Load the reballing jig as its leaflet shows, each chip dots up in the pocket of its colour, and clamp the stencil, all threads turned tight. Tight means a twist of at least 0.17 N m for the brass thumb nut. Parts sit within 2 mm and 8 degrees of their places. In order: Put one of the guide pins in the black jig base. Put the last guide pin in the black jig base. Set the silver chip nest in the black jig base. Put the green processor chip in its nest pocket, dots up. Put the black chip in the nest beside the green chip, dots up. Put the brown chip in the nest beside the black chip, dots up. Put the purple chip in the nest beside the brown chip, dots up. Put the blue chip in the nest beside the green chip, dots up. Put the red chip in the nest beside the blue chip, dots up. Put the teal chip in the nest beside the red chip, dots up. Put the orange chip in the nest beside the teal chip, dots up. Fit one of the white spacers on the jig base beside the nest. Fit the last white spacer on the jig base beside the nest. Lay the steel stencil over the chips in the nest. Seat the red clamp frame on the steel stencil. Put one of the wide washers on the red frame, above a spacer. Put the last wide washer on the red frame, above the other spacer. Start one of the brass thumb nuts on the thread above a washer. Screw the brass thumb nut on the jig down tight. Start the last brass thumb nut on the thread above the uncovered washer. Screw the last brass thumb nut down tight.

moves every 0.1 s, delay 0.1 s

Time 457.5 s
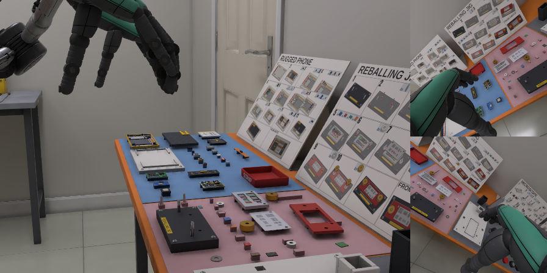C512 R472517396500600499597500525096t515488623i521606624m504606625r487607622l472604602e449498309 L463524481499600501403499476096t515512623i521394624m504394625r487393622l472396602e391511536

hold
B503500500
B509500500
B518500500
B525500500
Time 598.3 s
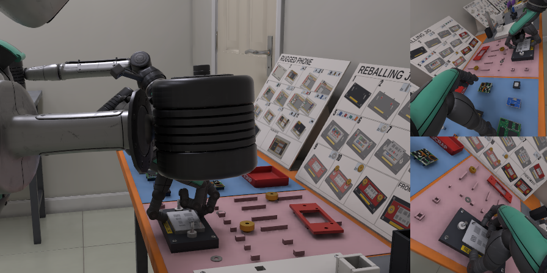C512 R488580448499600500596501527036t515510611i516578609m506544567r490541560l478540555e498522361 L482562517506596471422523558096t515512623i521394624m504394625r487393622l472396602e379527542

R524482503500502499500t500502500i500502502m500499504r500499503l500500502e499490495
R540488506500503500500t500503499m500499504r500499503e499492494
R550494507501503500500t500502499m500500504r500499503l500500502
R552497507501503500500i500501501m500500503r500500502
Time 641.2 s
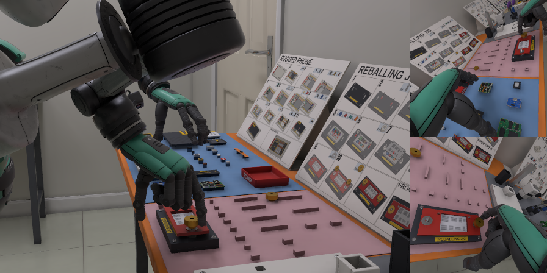C512 R483573432500600501597501475058t515499624i516601624m506544574r490541566l478539560e492498364 L482562517506596471422523558096t515512623i521394624m504394625r487393622l472396602e379527542

R488500501i498492501
R489499506i500490501
R492499511i502490502
R496499514i504490502
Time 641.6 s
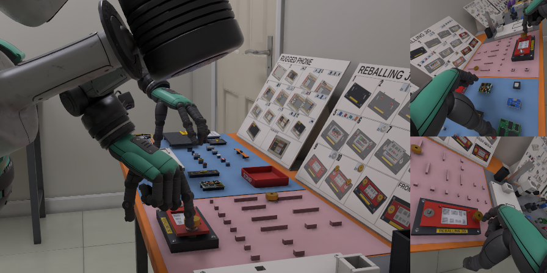C512 R478573432500600500597500474057t515499624i511598624m506544574r490541566l478539560e492498366 L482562517506596471422523558096t515512623i521394624m504394625r487393622l472396602e379527542

R501500516501499500500i504492502e498497511
R507500517e498497507
R511501511i504502501e500500501
R511500503i502504500e501501496
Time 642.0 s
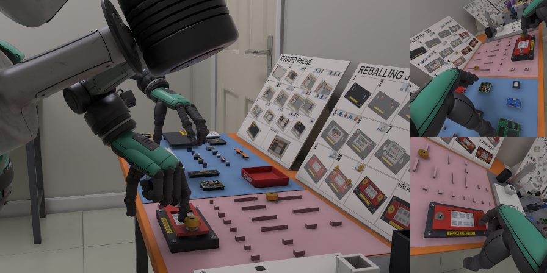C512 R480573438499600501597501474051t515499624i515586626m506544574r490541566l478539560e492498371 L482562518506595471422523558096t515512623i521394624m504394625r487393622l472396602e379527542

R510499496i501506500e501501492
R508499493i499506499
R506500490i498509499
R502500487i498510498
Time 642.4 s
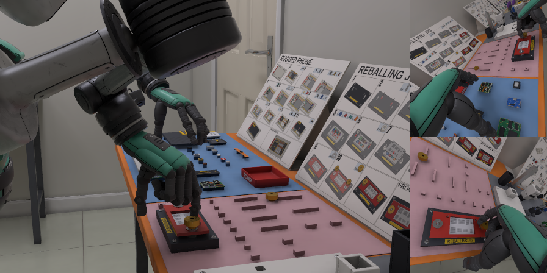C512 R483573437499600501597501476051t515499624i518587627m506544574r490541566l478539560e492498369 L482562518507595471422523558096t515512623i521394624m504394625r487393622l472396602e379527542

R498500485i498509498
R493500487i497503499
R489500492i496498500
R488499497i496496501
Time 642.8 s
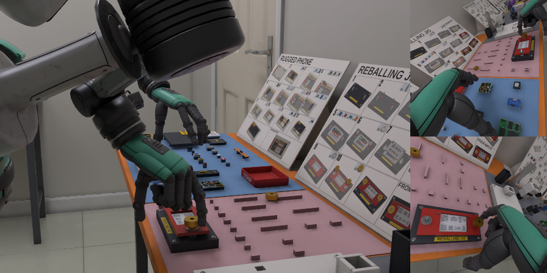C512 R482573432500600501597501475059t515499624i516602624m506544574r490541566l478539560e492498364 L482562517506596471422523558096t515512623i521394624m504394625r487393622l472396602e379527542

R489499502i497493501
R490500506i499491502
R492500510i501489502
R496499513i504488503
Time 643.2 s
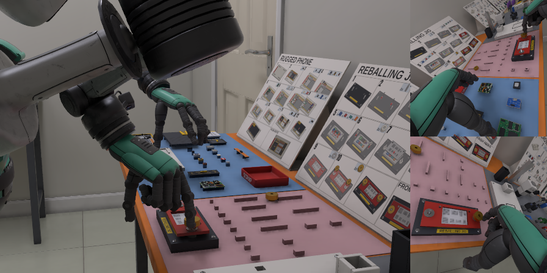C512 R478573432500600501597500474058t515499624i511602623m506544574r490541566l478539560e492498366 L482562517506596471422523558096t515512623i521394624m504394625r487393622l472396602e379527542

R501499516i504488503
R506500518i505490502
R511501517
R513502507i503502500
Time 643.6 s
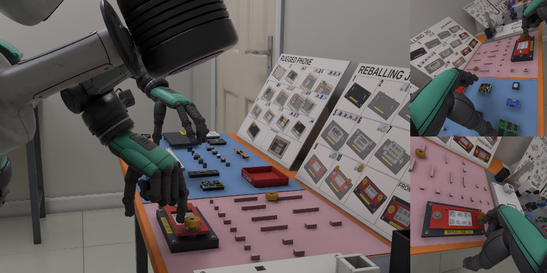C512 R480573438500600501596500474050t515499624i515585626m506544574r490541566l478539560e492499371 L482562518507596471422523558096t515512623i521394624m504394625r487393622l472396602e378527542

R511500498i502505500
R508499493i500506499
R505499490i498509499e499496489
R503500487i498511498
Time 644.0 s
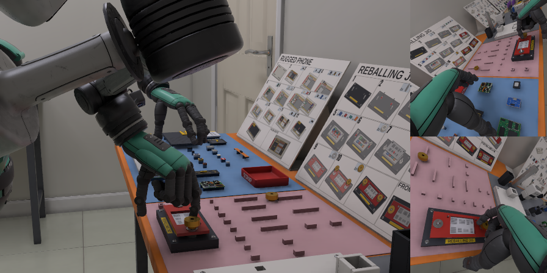C512 R483573437499600501597501475051t515499624i519586626m506544574r490541566l478539560e493499369 L482562518507595471422523558096t515512623i521394624m504394625r487393622l472396602e379527542

R498500485i495510498
R493499485i494504499
R490499490i496499500
R488500497i497496501
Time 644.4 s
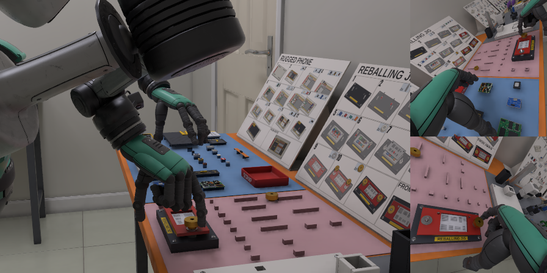C512 R482573431499600501597501475058t515499624i515601624m506544574r490541566l478539560e492498364 L482562517507596471422523558096t515512623i521394624m504394625r487393622l472396602e379527542

R489500503i499495501
R490500506i500493501
R493500510i502491502
R495499513i504490503
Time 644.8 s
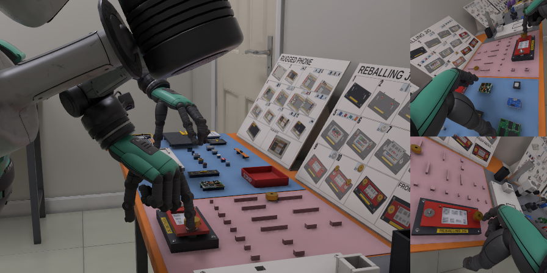C512 R478573432500600501597500474058t515499624i511601623m506544574r490541566l478539560e492498366 L482562517506596471422523558096t515512623i521394624m504394625r487393622l472396602e379527542

R498499512i504489503
Ri505491502
Ri505495501
Ri503501500
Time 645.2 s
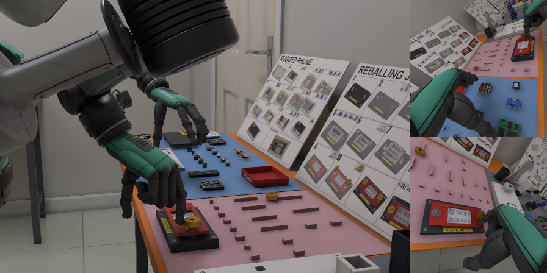C512 R477573435500600501597500474052t515499624i515588626m506544574r490541566l478539560e492498370 L482562518507595471422523558096t515512623i521394624m504394625r487393622l472396602e379527542

Ri502503500
R501500501i501505499
R504500505i500506499
R508501507i500508499
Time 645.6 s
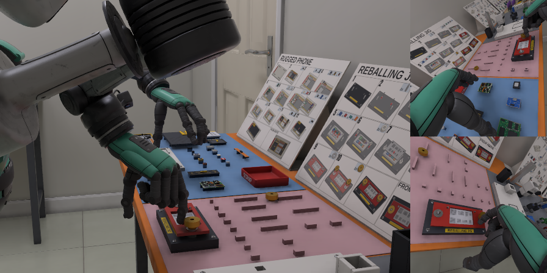C512 R478573436500600501597501475052t515499624i516588626m506544574r490541566l478539560e492498370 L482562517507596471422523558096t515512623i521394624m504394625r487393622l472396602e379527542

R511501505i500509499
R512500501i500511499
R511500495499500500500i499512498
R509500491i498510498
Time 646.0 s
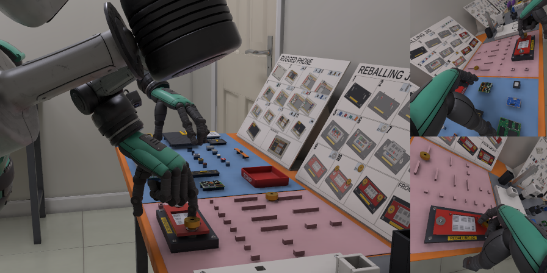C512 R482574437499600501597501476054t515499624i518593626m506544574r490541566l478539560e492499369 L482562518507595471422523558096t515512623i521394624m504394625r487393622l472396602e379527542

R505500488i497508498
R500500487e500497488
R496500488i498500500e499496491
R493500491i498497500e499496495
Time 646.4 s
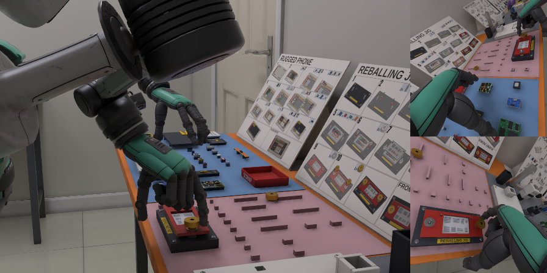C512 R483574433500600500597501475058t515499624i515601624m506544574r490541566l478539560e492498365 L482562517507596471422523558096t515512623i521394624m504394625r487393622l472396602e379527542

R491500495500500500500i499496501
R489500499i500495501
R489500503i501494501
R491499508i502491502
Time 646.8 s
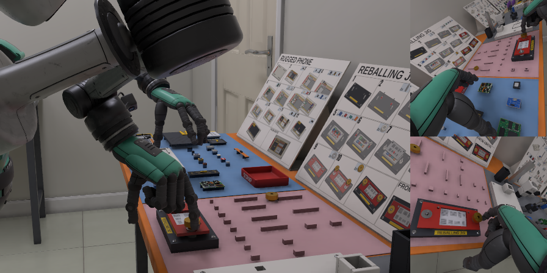C512 R480574431500600500597500475059t515499624i513602623m506544574r490541566l478539560e492498365 L482562517507596471422523558096t515512623i521394624m504394625r487393622l472396602e379526542

R494499512i503490502
R498500514i505490503
R504500516i505492502
R509500517i506494502
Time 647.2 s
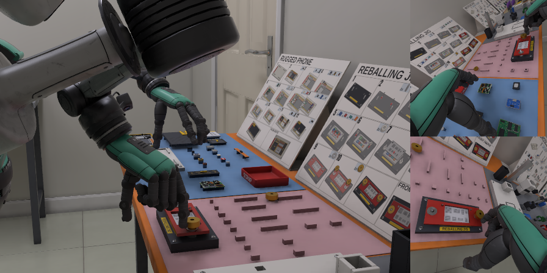C512 R477573433500600499596500473054t515499624i511592625m506544574r490541566l478539560e492498369 L482562517507596471422523558096t515512623i521394624m504394625r487393622l472396602e379527542

R513502512
R513501503i503505500
R510499495i501506499
R507499491i499506499
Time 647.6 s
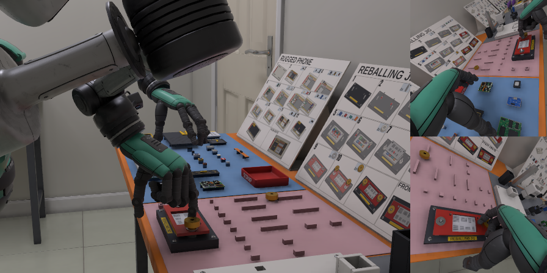C512 R482574438499600500597501475052t515499624i518588627m506544574r490541566l478539560e492499371 L482562518506595471422523558096t515512623i521394624m504394625r487393622l472396602e379527542

R505499489i497508499
R501500487i495508498
R496500486i494504499
R492499488
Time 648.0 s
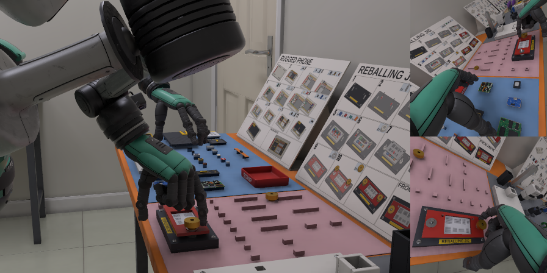C512 R484574434499600501597501476057t515499624i518599625m506544574r490541566l478539560e493499366 L482562518506595471422523558096t515512623i521394624m504394625r487393622l472396602e379527542

R489499493i496496500
R489500499i499494501
R490500504i500494501e498496510
R491500508i502493501
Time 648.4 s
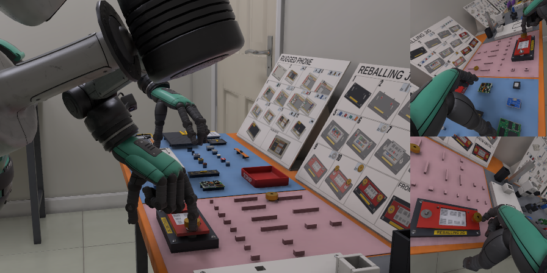C512 R480574431500600500597501475057t515499624i512599624m506544574r490541566l478539560e492498365 L482562517507596471422523558096t515512623i521394624m504394625r487393622l472396602e379527542

R494500512
R498500514i504492502
R504499516
R510500516i505498501
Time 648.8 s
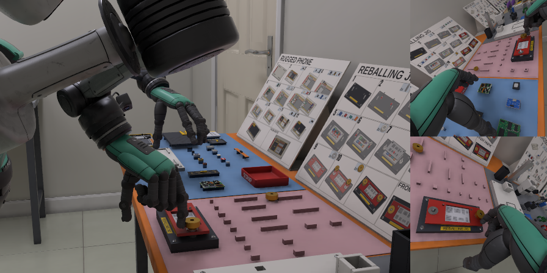C512 R478574435500600500597500474051t515499624i513587626m506544574r490541566l478539560e492498371 L482562517507596471422523558096t515512623i521394624m504394625r487393622l472396602e379526542

R512501509i504504500
R510500503i503507500
R506499499i501508500
R502499499i500507499
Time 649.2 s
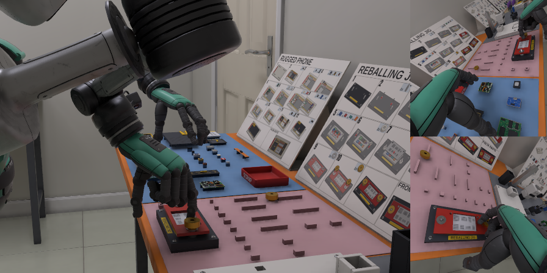C512 R481574438499600500597501475052t515499624i518589626m506544574r490541566l478539560e492498371 L482562518507595471422523558096t515512623i521394624m504394625r487393622l472396602e379526542

Ri499508499
Ri499509498
R501498499500491500500t500505500i497499498
R500494499500471500500t500508495i497489489
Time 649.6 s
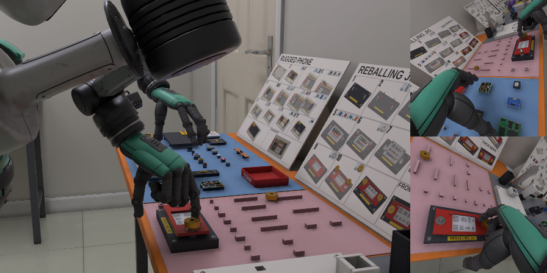C512 R482574438499600500597501477055t515499624i518595626m506544574r490541566l478539560e492499370 L482562517507595471422523558096t515512623i521394624m504394625r487393622l472396602e379526542

R501491499500455500500t500512488i498486487e499496451
R504491497501450500500t501512483i501488484e495501440
R506494496501449500500t501510487i502490491e492509435
R508497495500448500500t501511492i502490495e489517437
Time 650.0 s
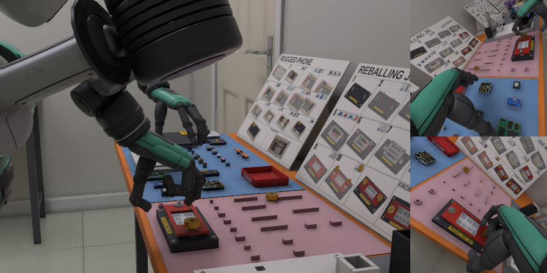C512 R483571437499600500592501539032t516514611i516579610m506544574r490541566l478539560e491498353 L482562517507595471422523558096t515512623i521394624m504394625r487393622l472396602e379527542

R509499494500450500500t499502499i499500500e486518445
R510499494501455500500t500510497i500493497m500500498r500500498l501500498e485512457
R509499496502458501500t500502500i500497500m500500501r500500501l501500500e488510470
R509498496501460501500t501503499m500500501r500500501
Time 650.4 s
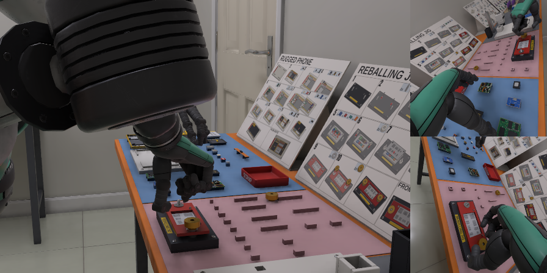C512 R487571435499600499545502589020t516522606i517571607m506544573r490541565l479539559e486504331 L482562517507596471422523558096t515512623i521394624m504394625r487393622l472396602e379527542

R509500496501461500500l500500501
R509501496501461500500t500503499i500496499m500500499r500500499e506533495
R509502495500458501500t500499500i500500499m501500500r500499500e512543505
R509504494500455501500t500501500i500498499m501500500e514537515
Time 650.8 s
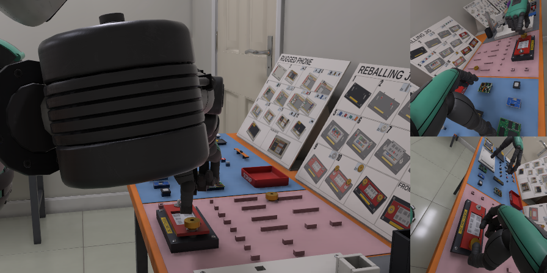C512 R491571433499600499480501598016t517525606i517568607m506543574r490540566l479539560e487517326 L482562517507596471422523558096t515512623i521394624m504394625r487393622l472396602e379527542

R506504497500452501500t500499501i500502501m500500501r500500501e515522524
R502504500500450500500e517513535
R499505501500448500500e517510541
R499507500500448500500e515509544
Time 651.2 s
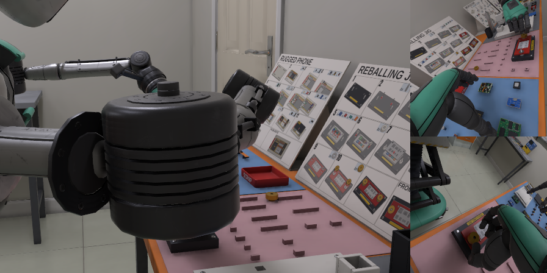C512 R492572432500600499426500567017t517524607i517569608m506543574r490540566l479539560e492523335 L482562517507596471422523558096t515512623i521394624m504394625r487393622l472396602e379527542

R500508500500449500500e512505546
R500508500499453500500e508498544
R500508500499470500500e504497529
R500507500499488499500
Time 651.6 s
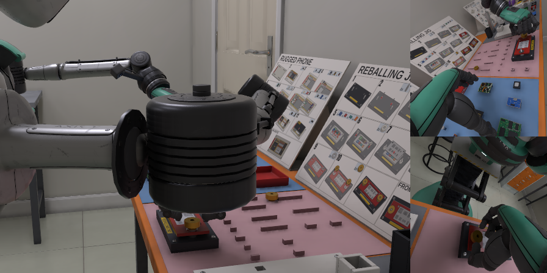C512 R492576432499600500400499504018t517524607i517569608m506543575r490540567l479539560e497526353 L482562517507596471422523558096t515512623i521394624m504394625r487393622l472396602e379527542

R500505500
R500502500
hold
hold
Rt501503500i500497500
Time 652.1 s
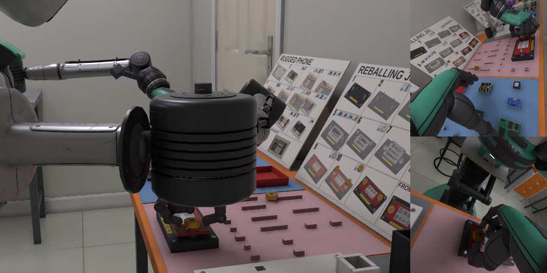C512 R492578432500600499400500499018t517524607i517569608m506543575r490540567l479539560e497526356 L482562517507596471422523558096t515512623i521394624m504394625r487393622l472396602e379527542

Rt501505500i500495500
Ri500495500
Ri500495500
Rt500499500i500499500
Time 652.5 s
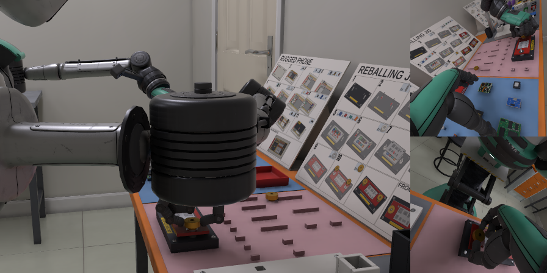C512 R492578432500600499400500499012t518528607i517566608m506543575r490540567l479539560e497526356 L482562517507596471422523558096t515512623i521394624m504394625r487393622l472396602e379527542

R500499500500504500500t500500499i501497499m500500499r500500499l500500499
R500500500500521500500t500503498i501495497m500500497r500500497l500500498
R501500500500540500500t500505497i501493496l501500497e494499464
R501500499501550500500i501494497m500500497r500500497
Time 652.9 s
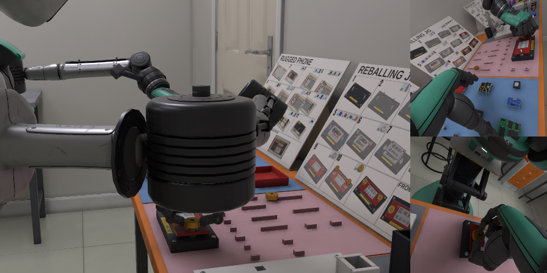C512 R492578432500600499404500528010t517528606i518564607m506543572r490540564l479539558e496526349 L482562517507595471422523558096t515512623i521394624m504394625r487393622l472396602e379527542

R501499499501552500500t501506498i501493497m500500497r500500497l501501497e487495454
R501499499501552500500m500500497r500500497
R501499499500551500500m500500497r500500497l500500498
R501499499501550500500m500500497r500500497l500500498e483486469
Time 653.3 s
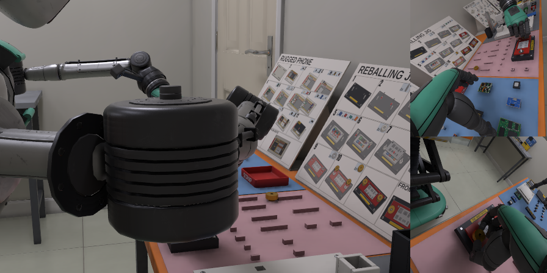C512 R493578432500600498450501586010t516529606i518564607m506543569r490540561l479540555e490523331 L482562517507595471422523558096t515512623i521394624m504394625r487393622l472396602e379527542

R500499499501548500500m500500497l500500498
R499499498501546500500m500500497r500501497l500501498
R499499499501543500500
R498500499500542500500m500501498l500501498
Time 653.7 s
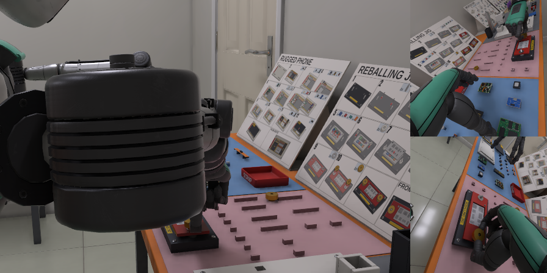C512 R493578431499600499514501599009t515530606i518564607m506543565r490541558l479540552e485517323 L482562517506595471422523558096t515512623i521394624m504394625r487393622l472396602e379527542

R498499499500544500500t504505498m500501498r499501499
R499499499500546499500
R499500499500548499500
R497500500500551499500t504505498i501493498m500501499r500501499l500501500e519493540
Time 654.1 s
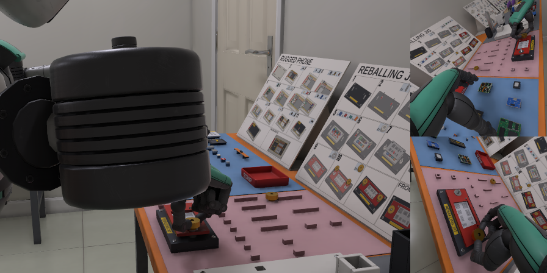C512 R493578431498600500566501575010t515530606i518564607m506544563r490541557l478541551e486515326 L482562517506596471422523558096t515512623i521394624m504394625r487393622l472396602e379527542

R498500500499552499500
R498499501499552499500e519494555
R498499502499552499500
R498499502499552500500e507487559
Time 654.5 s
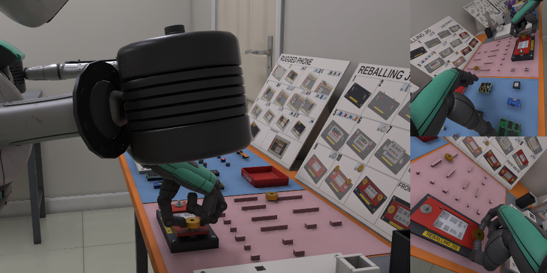C512 R492578430498600501599501510010t516529606i518564608m506545562r490542556l478542551e494513344 L482562517506596471422523558096t515512623i521394624m504394625r487393622l472396602e379527542

R498499502499552500500e497468558
R499499501498549500500e490460551
R499498501499531499500e491474531
R500498501499512499500
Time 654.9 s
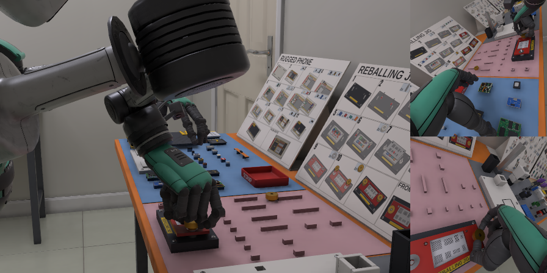C512 R492578431500600501582501443011t517529606i518564608m506545562r490542556l478542551e494503366 L482562517507596471422523558096t515512623i521394624m504394625r487393622l472396602e379527542

R499499500
Rt502504498i501493497r500501499
Ri501495498
Rt500501499i500498499r499500500e499495500
R500499499500497500500t500499500i500501500r500499500e495488500
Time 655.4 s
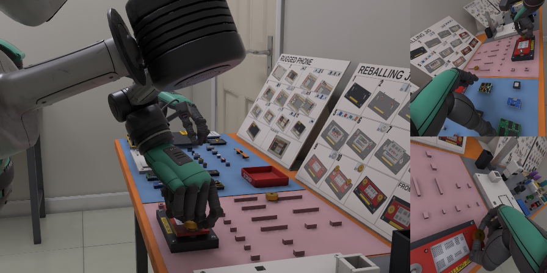C512 R492578431500600500580500439011t518529606i517564608m506545562r490543556l478542551e493501369 L482562517506596471422523558096t515512623i521394624m504394625r487393622l472396602e379527542

R500499499500480500500t500498500i500501500e494484489
R500500499500462500500t500497500i500502500
R501499499500453500500t499497501i500502500
R501500499500452500500t499496500i500504500
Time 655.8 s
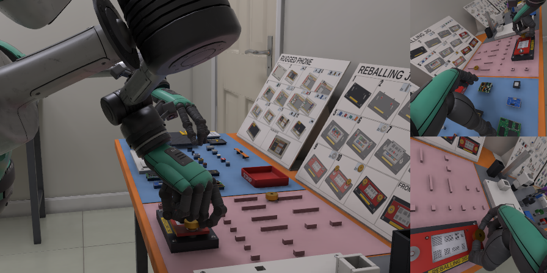C512 R492578431500600500593500464013t518527606i517566609m506545562r490542556l478542551e491496364 L482562518507595471422523558096t515512623i521394624m504394625r487393622l472396602e379527542

R501499499501452500500m500499503r500499502l500499502
R501499500501451500500t500499499i500502499m500498507r500499506e490506446
R501500500500451500500m500498507r500499506l501498506
R500500500500452500500m500499507r500499504l500499503
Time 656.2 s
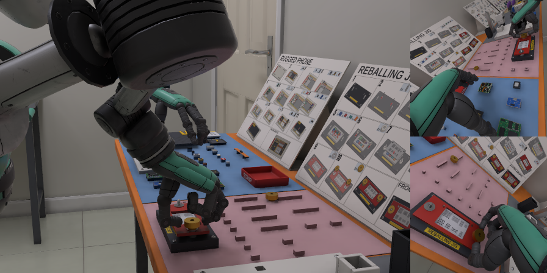C512 R492578431499600500594501534018t517524606i517570608m506544565r490541558l478541553e489498343 L482562517507595471422523558096t515512623i521394624m504394625r487393622l472396602e379527542

R501499500501454500500m500500505r500500502e486509463
R501499500501457501500m500500504r500500502l500500502
R501499501501470500500r500500502
R502499501502487500500r500500502
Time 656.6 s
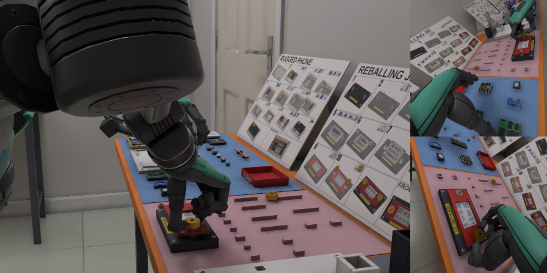C512 R492578431499600498551502586017t517524606i517570608m506543573r490540563l478540556e484501329 L482562517507596471422523558096t515512623i521394624m504394625r487393622l472396602e379527542

Rr500500502l500500502
Rr500500502
Rt500501500i500499500l501499502
Rt500505500i500495500
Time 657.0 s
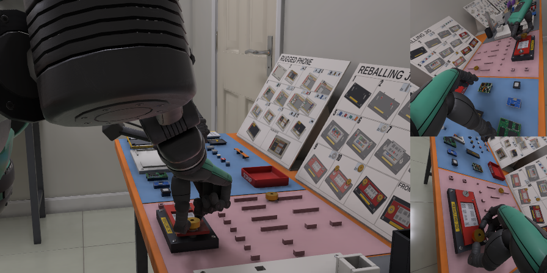C512 R493578431499600500541500591017t517524606i517570608m506543574r490540566l478540559e483502327 L482562517507596471422523558096t515512623i521394624m504394625r487393622l472396602e379527542

hold
Ri500495500
Rt500497500i501495500
R499500500t500498500i500499500
Rt501507497i502492496m500500498r500500498l500500498
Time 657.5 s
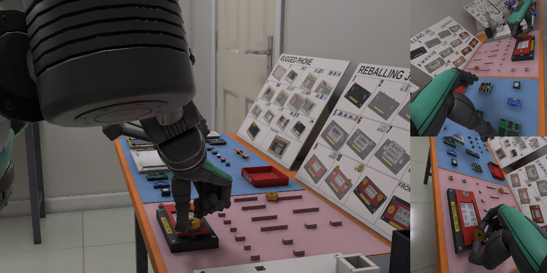C512 R493578431499600500541500591013t517526606i518564608m506543574r490540566l479539560e483503327 L482562517507596471422523558096t515512623i521394624m504394625r487393622l472396602e379527542

R499500499499512500500t502515494i503486492m500500497r500500497l500500497
R499500498499529500500m500500497l501500497
R499500499500540500500m500500497r500500497l501501497e509492522
R499500499500543500500t503514494i501485492m500500497r500500497
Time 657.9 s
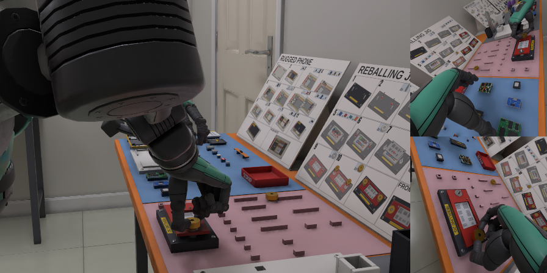C512 R493578431499600499564501577010t515529605i519564607m506543571r490540563l479539557e484502329 L482562517507596471422523558096t515512623i521394624m504394625r487393622l472396602e379527542

R499500499500544500500t504515493i501484490m500500497l500500498e512489539
R499500499500544500500t505515493i502483490m500500497r500500497l500500498
R498500500500543499500m500500497l500500498
R498500500499542499500m500500497r500501497l500501498e508495547
